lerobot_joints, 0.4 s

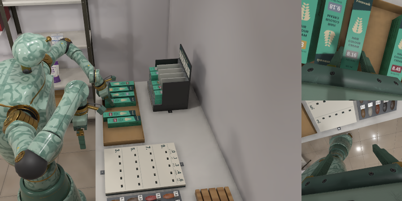R joints 137 69 -94 133 -105 132 -161, 301 -280 306, 0 0 -100, 0 -100 0, 110. L joints 67 76 -88 131 63 -76 90, 410 320 14, 42 2 -91, 2 -100 -1, 44. Torso joints 332. Base. Camera 439 -1199 1140, 11 80 -60, 99 -13 1
{"right_j1.pos": 136.6, "right_j2.pos": 69.4, "right_j3.pos": -93.7, "right_j4.pos": 132.5, "right_j5.pos": -104.8, "right_j6.pos": 131.9, "right_j7.pos": -161.3, "right_grip.pos": 100, "left_j1.pos": 66.9, "left_j2.pos": 75.8, "left_j3.pos": -87.8, "left_j4.pos": 131.0, "left_j5.pos": 63.2, "left_j6.pos": -75.6, "left_j7.pos": 89.5, "left_grip.pos": 40, "t1.pos": 332.4, "forward.pos": 0.0, "left.pos": 0.0, "turn_left.pos": 0.0}

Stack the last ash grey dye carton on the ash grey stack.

{"right_j1.pos": 136.6, "right_j2.pos": 69.5, "right_j3.pos": -93.7, "right_j4.pos": 132.6, "right_j5.pos": -104.8, "right_j6.pos": 132.0, "right_j7.pos": -161.3, "right_grip.pos": 100, "left_j1.pos": 69.6, "left_j2.pos": 77.1, "left_j3.pos": -85.8, "left_j4.pos": 133.3, "left_j5.pos": 68.8, "left_j6.pos": -79.0, "left_j7.pos": 89.1, "left_grip.pos": 31, "t1.pos": 332.4, "forward.pos": 0.1, "left.pos": 0.0, "turn_left.pos": 0.0}
